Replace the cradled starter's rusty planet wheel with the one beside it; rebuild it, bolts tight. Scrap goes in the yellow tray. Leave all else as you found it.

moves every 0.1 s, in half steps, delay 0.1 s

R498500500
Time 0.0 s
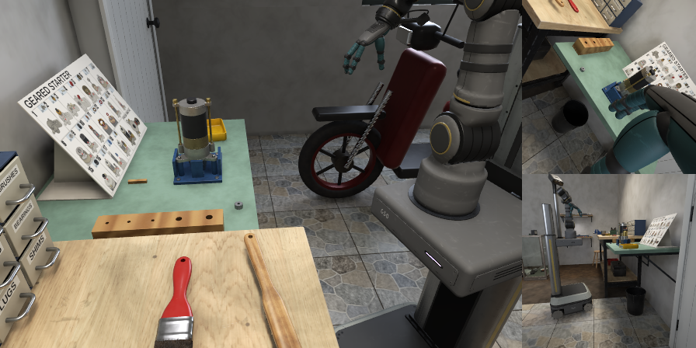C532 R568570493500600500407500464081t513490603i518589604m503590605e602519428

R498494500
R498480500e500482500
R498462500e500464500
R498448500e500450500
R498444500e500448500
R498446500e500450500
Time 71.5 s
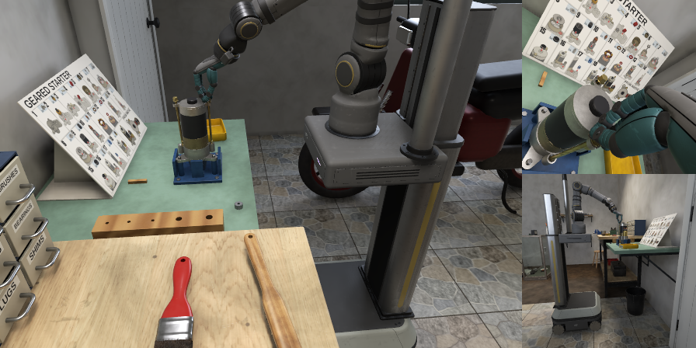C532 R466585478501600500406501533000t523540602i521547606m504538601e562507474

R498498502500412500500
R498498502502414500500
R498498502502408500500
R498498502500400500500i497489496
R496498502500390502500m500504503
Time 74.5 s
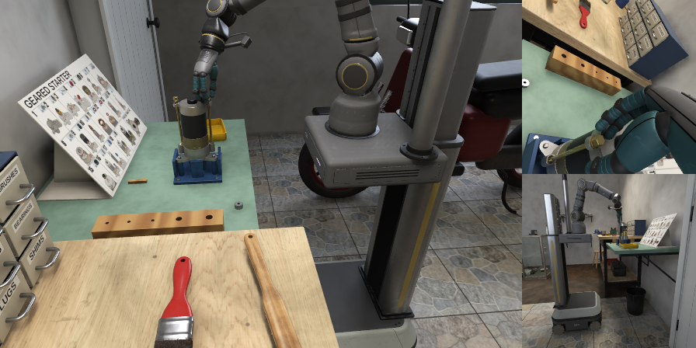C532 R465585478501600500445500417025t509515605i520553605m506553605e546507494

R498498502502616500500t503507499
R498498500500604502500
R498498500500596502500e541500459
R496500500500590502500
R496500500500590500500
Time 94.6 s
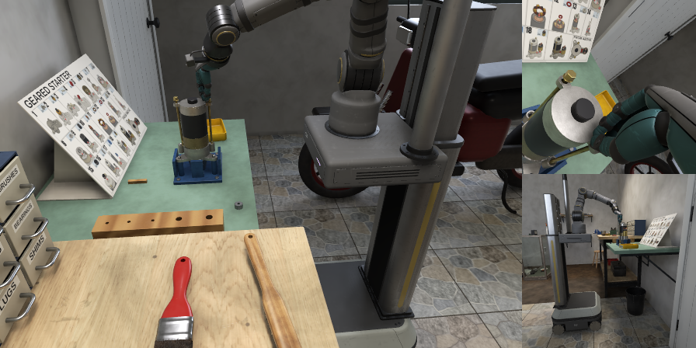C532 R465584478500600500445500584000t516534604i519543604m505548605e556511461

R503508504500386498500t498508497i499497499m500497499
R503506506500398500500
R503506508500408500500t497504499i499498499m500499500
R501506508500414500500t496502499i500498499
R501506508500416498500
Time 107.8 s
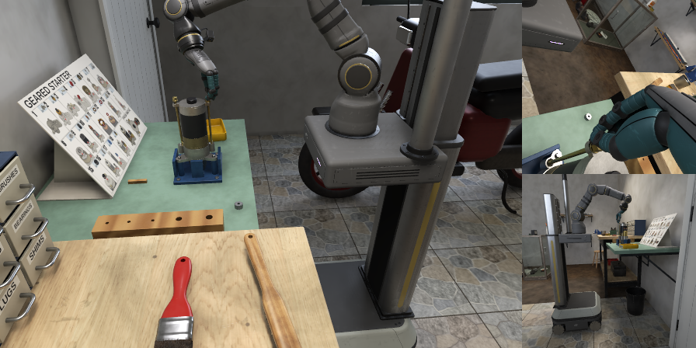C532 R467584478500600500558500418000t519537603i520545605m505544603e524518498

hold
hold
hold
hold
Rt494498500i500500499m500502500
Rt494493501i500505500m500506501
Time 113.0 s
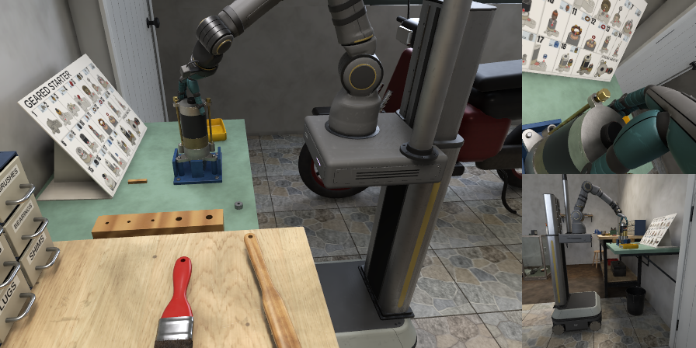C532 R455590477500600500435500576079t513493604i520584606m505584605e539509487

Rt500501500i500496500m500495500
Rt500498500i500496500m500495500
Ri500495500m500495500
R500500502m500495500
Ri500495500m501500500
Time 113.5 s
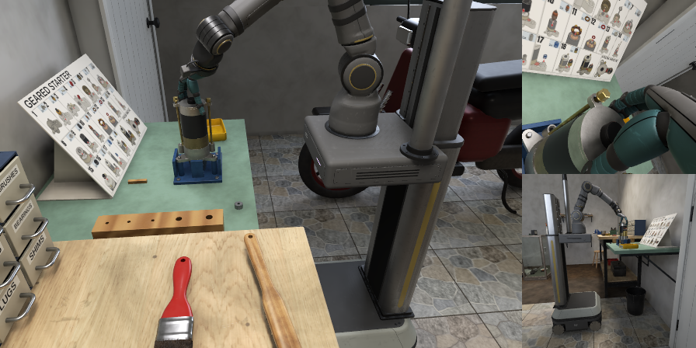C532 R455590477500600500435500576072t513493604i520578605m505578605e539509487

Rt500508502i500497501m500496500
Rt500519503i500493501m500492499
Rt501527502i499488500m500487498
hold
Ri499486499m500486498
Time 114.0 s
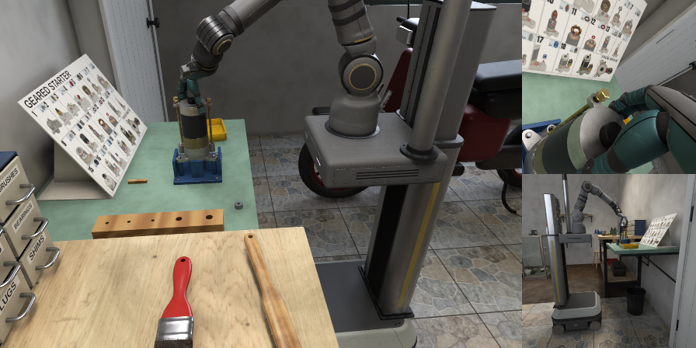C532 R455590477500600500435500576062t513502606i520576606m505576605e540509487

R500496502
R500490500
R500486500t500519501
R500484500
R500484500
hold
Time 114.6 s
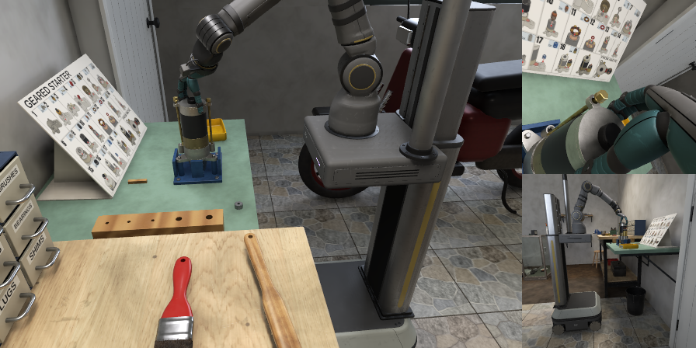C532 R455589477500600500435500576062t513501606i521575605m505575605e540509487

hold
hold
hold
R500494500
R500498500
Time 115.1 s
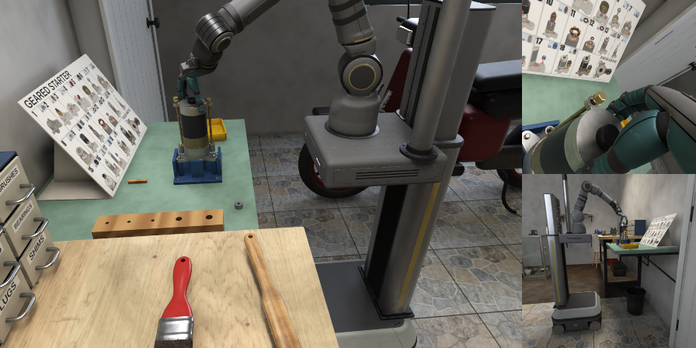C532 R455589477500600500435500576062t513501606i521575605m505575605e540509487

R500500500
R500502500
R500506500
R500506500
R500506500
hold
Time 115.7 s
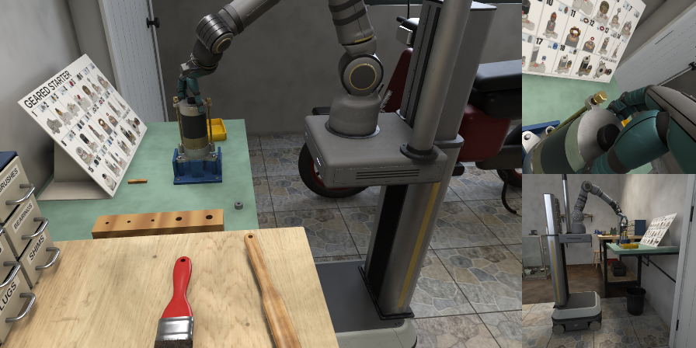C532 R455589477500600500435500576062t512500606i520574605m505575605e540509487

hold
Rt501514501i499492500m500491499
Rt500504501i500498500m500497500
Rt500499500i500501500m500501500
Rt500499500i500501500m500501500
Rt500499500i500502500m500502500
R500504500t501499500i500502500m500502500
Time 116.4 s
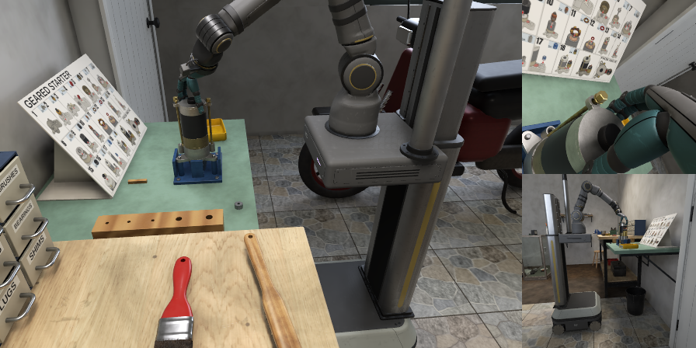C532 R455589477500600500435500576067t512497605i521576605m505577605e540509487

Rt501498500i500503500m500503500
hold
Ri500501500m500501500
Rt500498500i500503500m500503500
Ri500505500m500505500
hold
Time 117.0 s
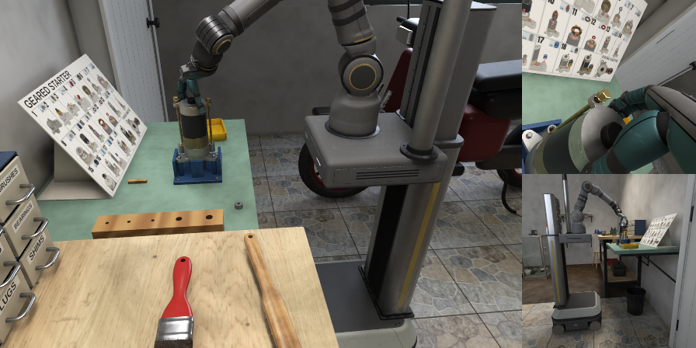C532 R455590477500600500435500576072t513495605i521580605m505580605e539509487

R498492502
R498470502i499501500
R500450502t500503500i499496500m500496500
R504442500t500508500i499490500m500490500
R508450501t500511500i500488500m500487500
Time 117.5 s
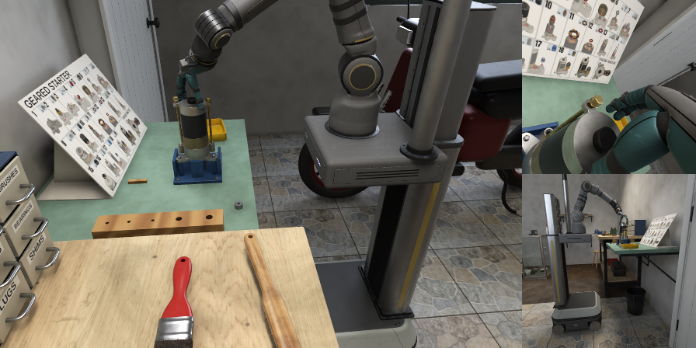C532 R455586477500600500435500576077t513495605i520584605m505584605e541509487

R508468501t500510500i500488500m500488500
R506486503t500510499i500488500m500488500
R506496503t500510500i500488500m500488500
R506498503t500511500i500488500m500488500
R508498503t500511500i500488500m500488500
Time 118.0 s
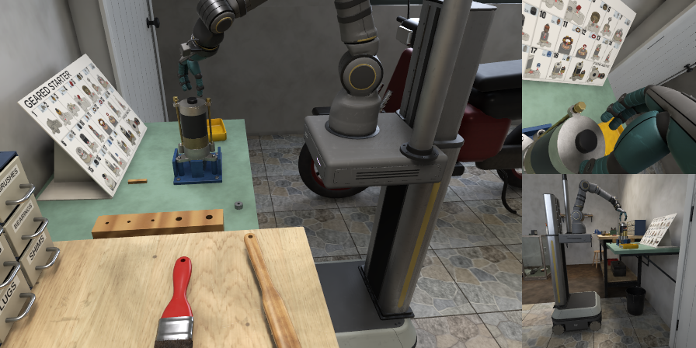C532 R457579477500600500435500576044t513510604i520566605m505566605e545507486

R508500503t500510500i500495500m500495500
R508500503t500510500i500495500m500495500
R508500503t500502500m500498500
R508500503t501509497i499492498m500493498
R508500501t500501500i500499500m500499500
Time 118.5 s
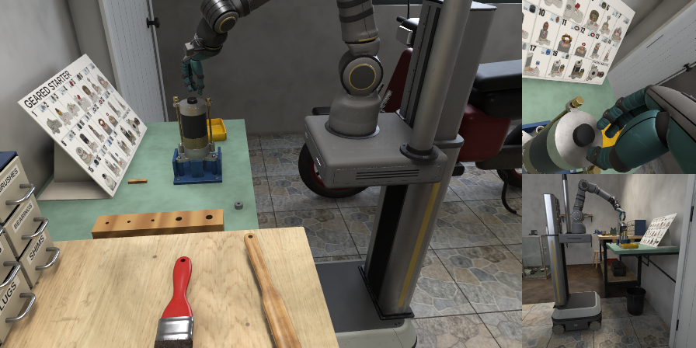C532 R459579477500600500435500576019t513523605i520555605m505555605e547507486

R508500501t501509498i500496499m500497499
R508500501t499498501i501502501m500501501
R508500503t500503499i500498499m500498499
R508498503t499497501i500502501m500501501
R508498503
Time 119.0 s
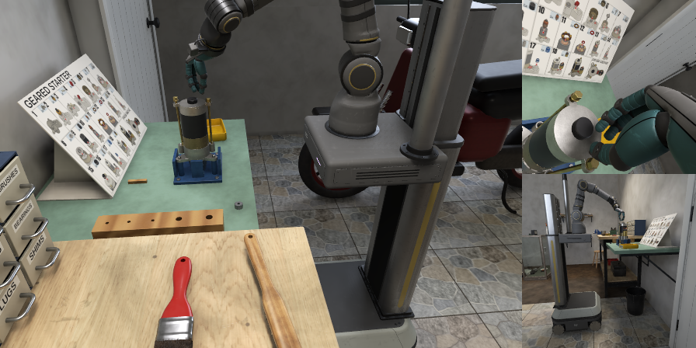C532 R461579477500600500435500576012t513527604i520551605m505552605e549506486

R508500503i500502501
R508500503
R508500501
R508500501
R508500501
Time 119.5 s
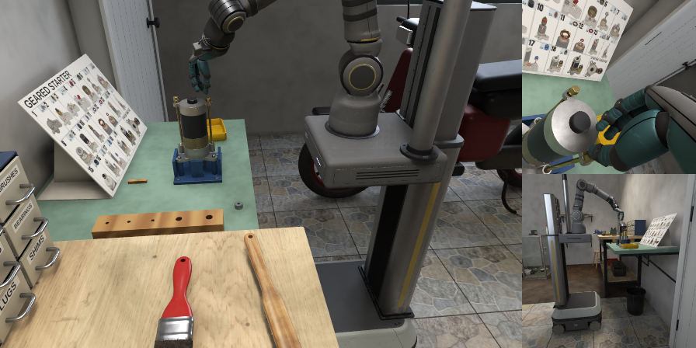C532 R463579478500600500435500576015t513525604i520553606m505553605e551506486

R508500503
R508500503
R510500503
R508500501
hold
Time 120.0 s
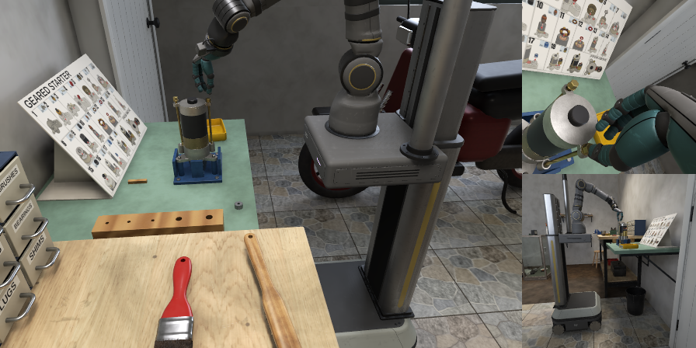C532 R465579478500600500435500576015t513525604i520553606m505553605e553506486

hold
R500500502
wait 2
R500502502500458500500
R500504502500420500500
R500504502498398500500
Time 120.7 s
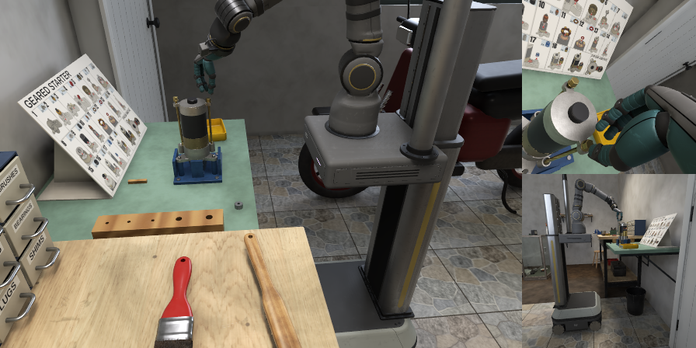C532 R465579478501600500430500572015t513525604i520553606m505553605e555505486

R500502502498398500500
R498502502500404502500
R498502502500410502500
R498502502502412502500
R498504502500412500500
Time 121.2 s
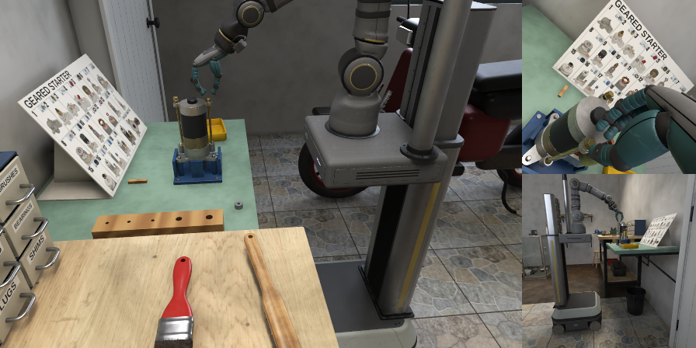C532 R466580478501600500400501503015t513525604i520553606m505553605e565505487

R498504502500408500500
R496504502500402500500
R496504500500394502500
R496502500498406502500
R498502500498442502500
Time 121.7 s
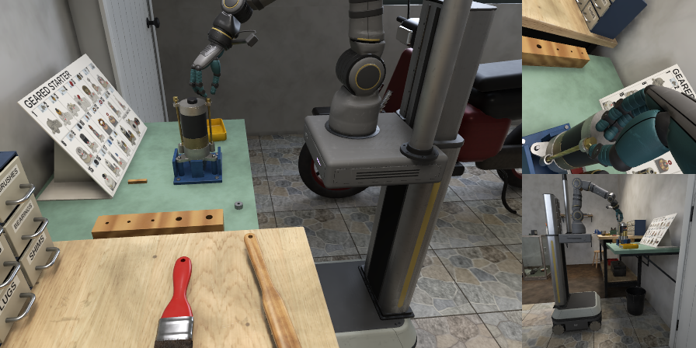C532 R466581478501600501424501435015t513525604i520553606m505553605e555505489

hold
R500500500500494500500
hold
hold
hold
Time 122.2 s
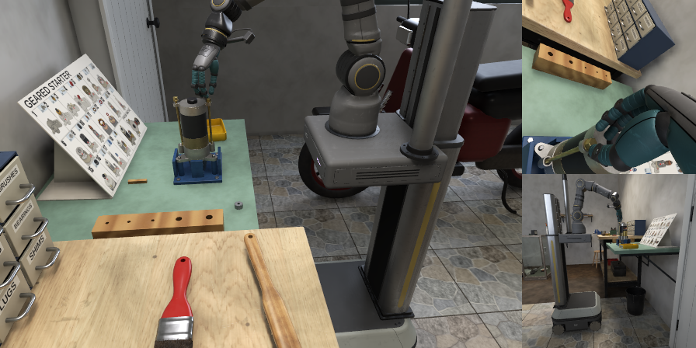C532 R465581478500600500444500417015t513525604i520553606m505553605e549506489

R500510502
R500520502
R500522502
R500514500t500503500i500496500m500497500
R500506500t500505500i500494500m500495500
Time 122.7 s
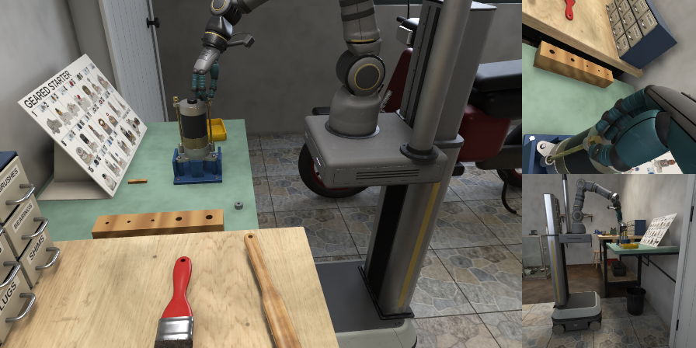C532 R465584478500600500444500417015t513525604i520553606m505553605e548507489

Rt500505500i500494500m500495500
Rt500505500i500494500m500495500
Rt500499500i500493500m500495500
Rt500499500i500499500m500495500
Rt501505499i499497499m500498499
